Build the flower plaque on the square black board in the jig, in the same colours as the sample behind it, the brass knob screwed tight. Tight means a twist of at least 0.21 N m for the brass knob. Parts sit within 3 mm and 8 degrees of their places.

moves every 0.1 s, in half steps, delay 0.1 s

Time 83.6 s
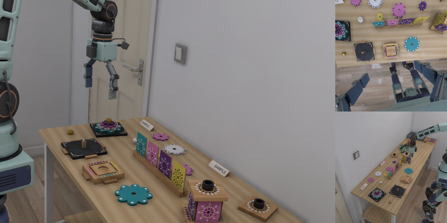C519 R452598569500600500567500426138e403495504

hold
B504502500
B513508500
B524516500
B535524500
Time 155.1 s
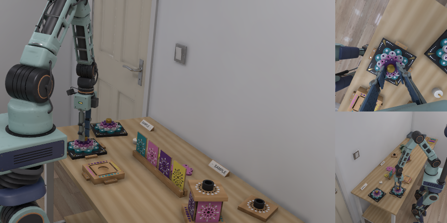C519 R430661621500600500502500600037e424512583

R502500501500410500500
R500500500500436500484
R500500500500488500500
R498500499500544500500
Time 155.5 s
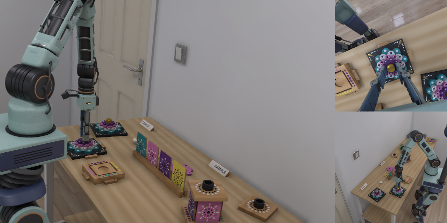C519 R430661621500600500460500592027e428513582

R498500499500582500500e469496509
R497500501500602500500
R497500501500610500493
R497500501500612500504
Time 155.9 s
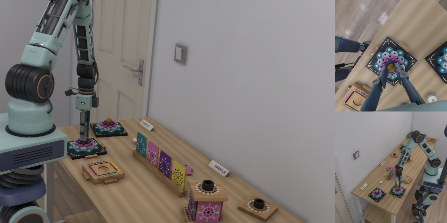C519 R430661621500600500529500596026e422512583

R497500501500612500500
R496500502500610500500e462502511
R498500503499612502500
R498500503499612502500
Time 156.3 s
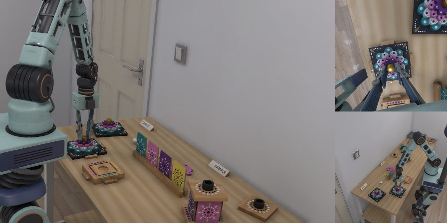C519 R430661621500600500590500543026e415512585

R498500503500610500500
R498500503498610499500e456508513
R498500503498610499500
R500502504500612500500
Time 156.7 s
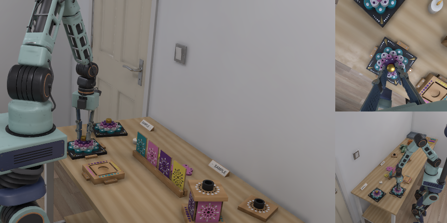C519 R430661621500600499592500462026e406513588

R500502504500612500500e458510511
R501502503498612499500
R501502503498610499500
R501502503498610499500
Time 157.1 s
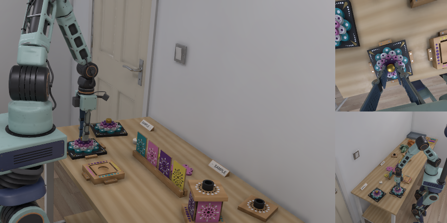C519 R430661621499600500534500406026e398516590

R501502503498612499500
R500502500498612499500e451520514
R500502500498610499500
R500502500497606498500
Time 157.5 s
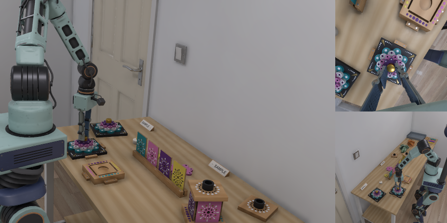C519 R431661621500600501452500412026e389519592

R500502500497592501500
R501502498497570501500
R501502498497540501500
hold
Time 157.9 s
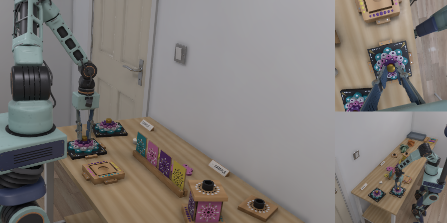C519 R431661621500600500414500448026e383522594

R498502499500502500500
hold
hold
R498502499500470500510e504498498
R498502499500440500500
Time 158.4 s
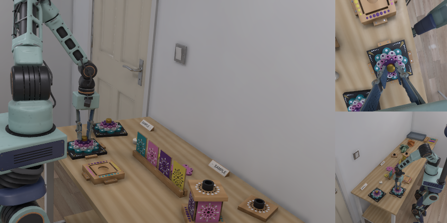C519 R431661621500600500415500447026e383522593

R500500500502416501500
R502498501503398499500
R501500498503392499500
R500500500502390501500
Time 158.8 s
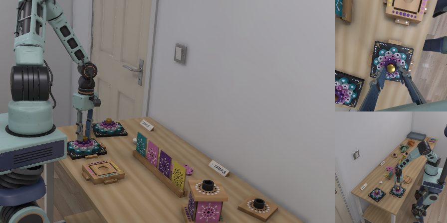C519 R430661621500600500467500406037e392518591

R502498501502390501500e536486492
R502498501500390500500
R498500499500388500500
R500500500503390499500
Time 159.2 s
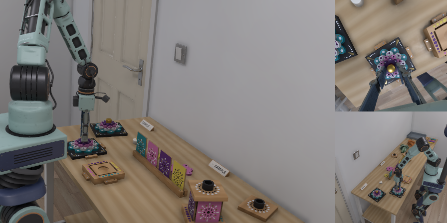C519 R430661621500600499548500412037e400515590

R500498500502390501500
R500498500500390500500
R500500500502392501500
R500500500502390501500
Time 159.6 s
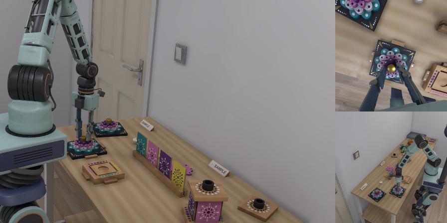C519 R430661621500600500597500477037e409513587

R501500498500390500500
R502500501501390498500
R502500501502392501500
R500500500502390501500e531498491
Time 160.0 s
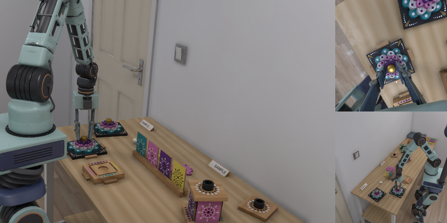C519 R430661621500600500582500557037e417512585

R500498500500390500500
R498498499500390500500
R502500501500390500500
R503500499500394500500
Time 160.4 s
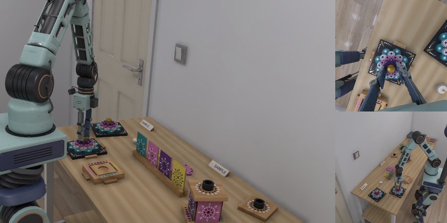C519 R430661621500600500513500599037e424512583

R500500500502410501500
R500500500502434501484
R500500500500490500500
R500502500500544500500
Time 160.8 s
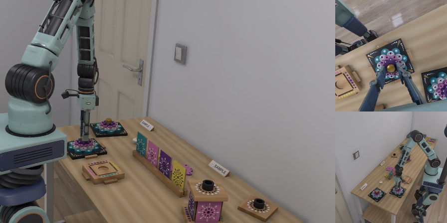C519 R430661621500600500457500590032e428512582

R498502499500582500500
R497502501500602500500e462498511
R497502501500610500492
R497502501500610500500
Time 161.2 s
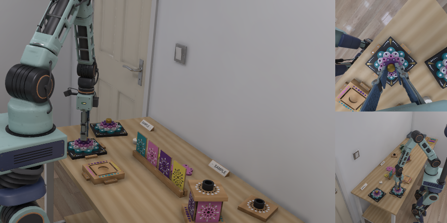C519 R430661621500600500508500600027e423512583

R497502501499610502500
R496502502497612501500
R498502503497612501500e458504514
R498502503500612500500
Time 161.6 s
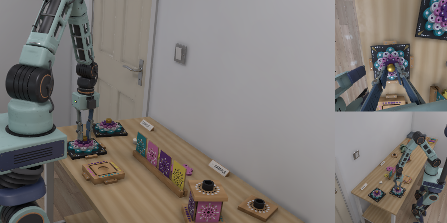C519 R430661621500600499585500552027e414512586

R498502503500612500500
R498502503500612500500
R498502503500610500500
R498502503498610499500
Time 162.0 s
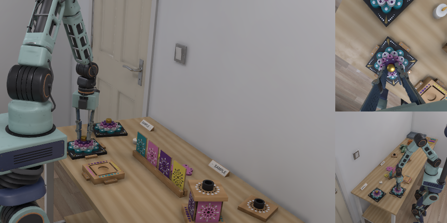C519 R430661621500600500596500472027e407513587

R498502503498612499500e453512515
R499502502500610500500
R501502503500610500500
R501502503498614499500e454518513
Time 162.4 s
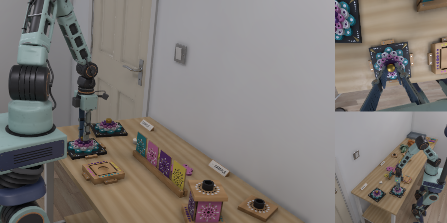C519 R430661621500600500543500410027e398515590

R499502502498612499500
R499502502498610499500e452522512
R500502500497610501500
R500502500497610501500
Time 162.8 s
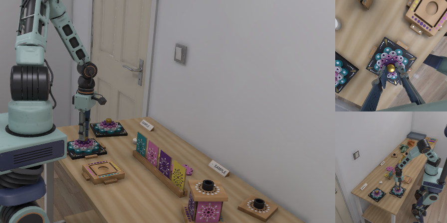C519 R431661621500600500462500408027e388519592

R500502500498592499500
R500502500498570499500e468520510
R500502500498540499500
hold
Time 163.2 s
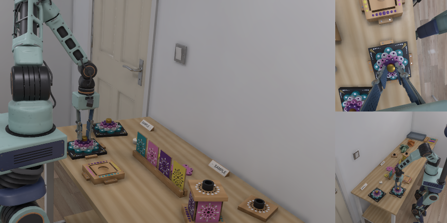C519 R431661621500600500415500447027e382523594

hold
hold
R498502499500472500510
R498502499502440501500
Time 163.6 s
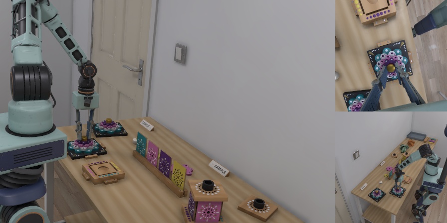C519 R431661621500600500415500447027e383522593

R500502500502414501500
R502500501502398501500
R500498500502392501500e537482490
R500498500503390499500
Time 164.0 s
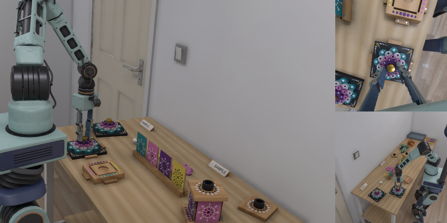C519 R431661621500600500466500406037e391518592

R500500500503388499500
R500500500500390500500
R500498500500392500500
R500498500502390501500
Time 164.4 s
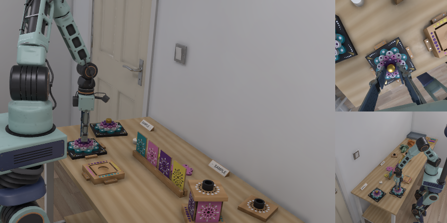C519 R430661621500600500548500412037e400515589

R500500500502390501500
R500500500500390500500
R500500500500390500500e530494490
R502500501502390501500
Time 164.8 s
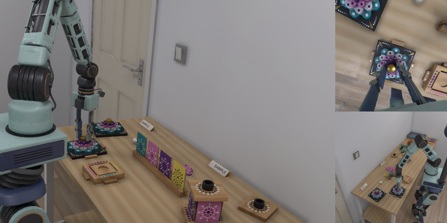C519 R430661621500600499597500477037e408513587

R501500498502392501500
R501500498503390499500
R500500500501392498500
R500498500500392500500
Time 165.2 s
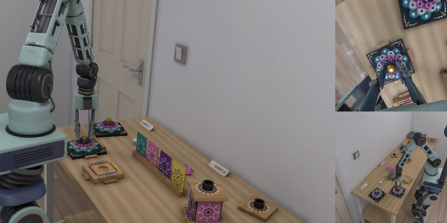C519 R430661621500600500582500557037e416512585

R500498500500392500500
R502500501500390500500e530500493
R500500500500392500500
R500500500500394500500
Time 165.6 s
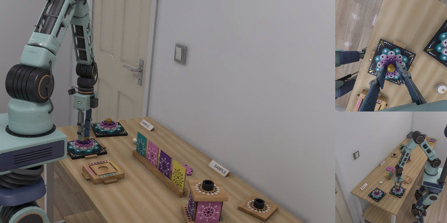C519 R430661621500600500513500599037e423512583

R501500498502410501500
R500500500502434501486
R500500500500490500500
R500500500500544500500
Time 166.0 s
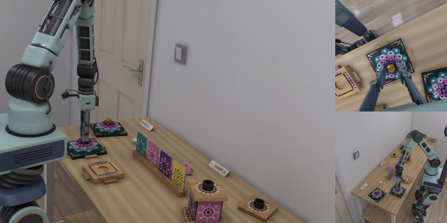C519 R430661621500600500457500590030e428512582

R500500500500582500500e469498511
R499500502499602502500
R497500501497610501494
R497500501498610499500
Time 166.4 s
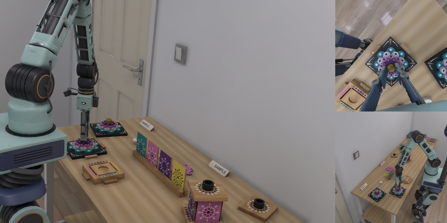C519 R430661621499600500519500598028e422512584

R497500501498610499500
R499500502500606500500e463502510
R499500502500580500500
R499500502500550500500
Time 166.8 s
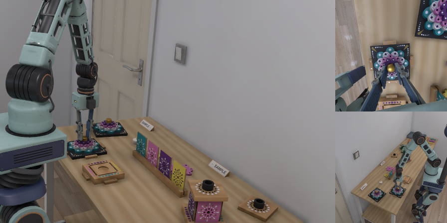C519 R430661621500600500583500555027e414512585

R499500502500538500500
R499500502500536500500
R498500503500536500500
R498500503499542502500
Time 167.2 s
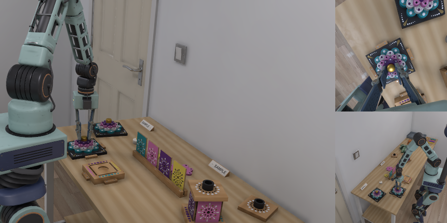C519 R430661621500600500596500528027e412512586

R499500502499566502500
R499500502500592500500
R499500502500606500500e459508509
R499500502500610500500
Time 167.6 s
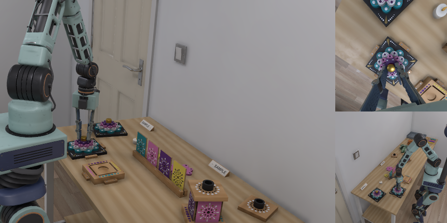C519 R430661621500600500596500471027e406513588

R499500502498610499500
R499500502498604499500
R500500500500496500500
hold
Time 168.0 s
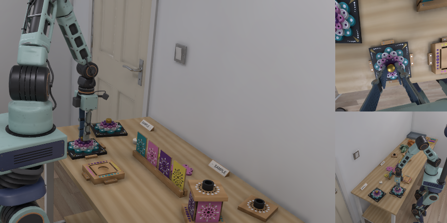C519 R431661621500600500554500416028e400515589

hold
hold
hold
R498500499500498500490
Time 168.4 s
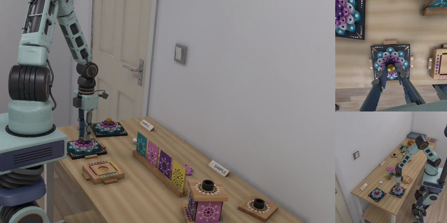C519 R431661621500600500570500428027e402514589

hold
hold
hold
R498500499499512502500
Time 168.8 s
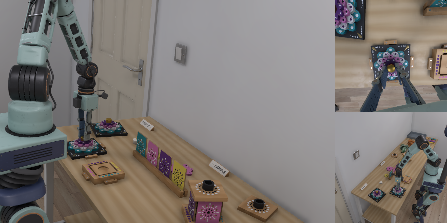C519 R431661621500600500570500429027e402514589

R498500499499526502500
R498500499500532500500
R498500499500532500500
R498500499500532500500
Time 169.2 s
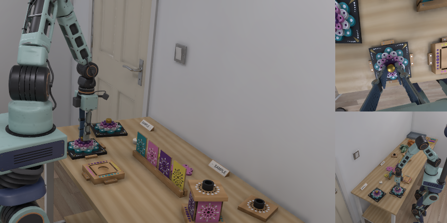C519 R430661621500600500556500417027e400515589

R500500500500532500500
R500500500500532500500e482506505
R500500500500532500500
R499500502500532500500
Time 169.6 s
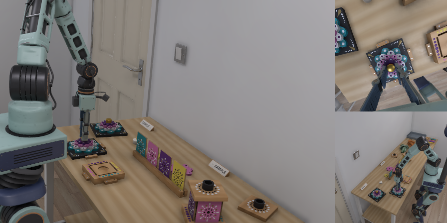C519 R430661621500600500535500406026e397516590

R499500502499532502500
R500500500499524502500
R500500500500516500500
R500500500498512499500
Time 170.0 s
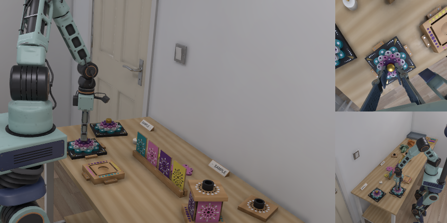C519 R430661621499600500517500401026e395516590

R500500500498512499500
R500500500500512500500
R500500500500512500500
R500500500500512500500
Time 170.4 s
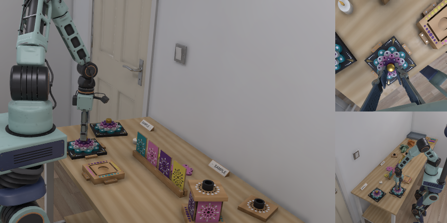C519 R430661621499600500509500400026e394517591

R500500500500512500500
R500500500500512500500
R500500500500512500500
R500500500500514500500
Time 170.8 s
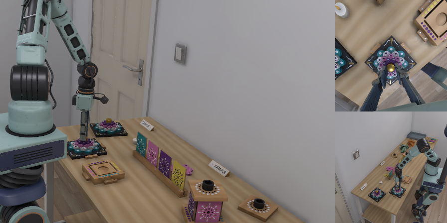C519 R430661621499600500501500400027e394517591

R500500500500512500500
R500500500500508500500
hold
hold
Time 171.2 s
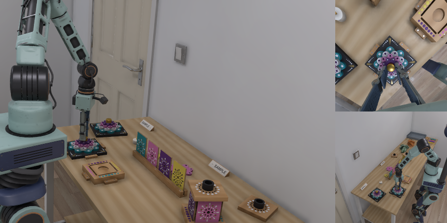C519 R430661621499600500495500400027e393517591

R500500500500502500515
hold
hold
hold
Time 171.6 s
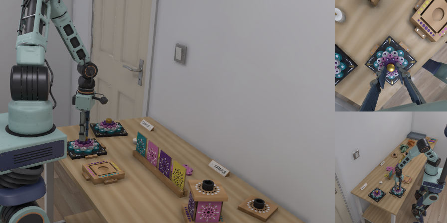C519 R430661621499600500494500400042e393517591

R501490498500500500540
R501472498500500500540
R499446497500500500540
R498422492498500499540
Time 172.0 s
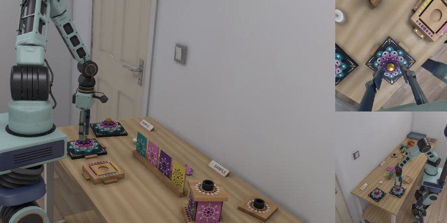C519 R430656621499600500494500400066e392513586

R497412479498500499527e476454426
R492416464e485452415
R491430459e498456418
R492452464
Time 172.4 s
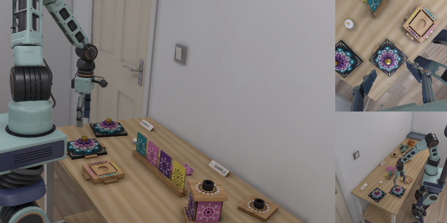C519 R429638615499600500494500400100e389503568

R493474477
R498492489
hold
hold
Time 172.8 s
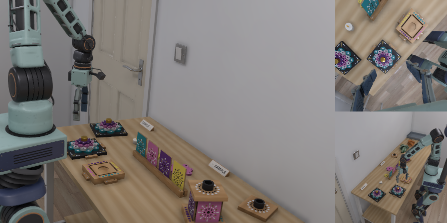C519 R428633611499600500494500400100e390501563

hold
hold
hold
hold
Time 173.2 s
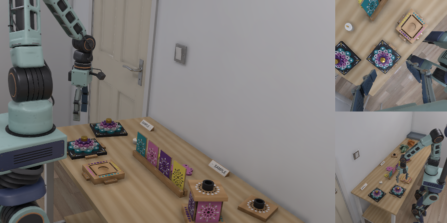C519 R428633611499600500494500400100e390501563

hold
hold
hold
hold
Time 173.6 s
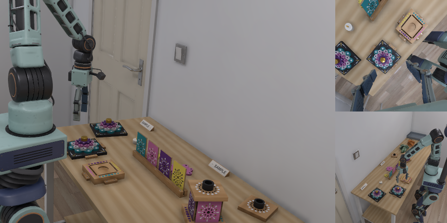C519 R428633611499600500494499400100e390501563

done
